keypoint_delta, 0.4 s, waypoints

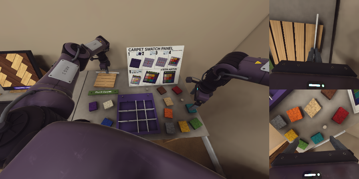R 352 490 264, 0 100 0, 41 0 91, 110. L -253 584 611, 0 100 0, 5 0 100, 3. Base. Head 22 55. Camera 1434, 0 82 58, 100 0 0

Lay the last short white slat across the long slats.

R500500500 L501500498499499495500499504 B500500500
